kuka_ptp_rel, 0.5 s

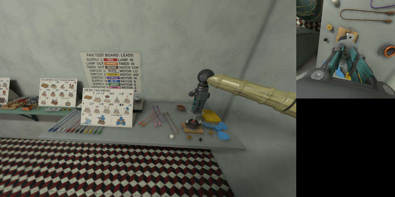R joints 111 58 84 103 103 98 -42, 721 -332 177, 0 0 -100, 100 -6 0, 21. Torso joints 479. Base. Camera 142 0 558, 89 1 -46, 1 -100 0

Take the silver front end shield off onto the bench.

PTP_REL {A1 -1.57, A2 -6.58, A3 -0.93, A4 -9.91, A5 -0.68, A6 -1.46, A7 -4.13}
GRIP(0.0)
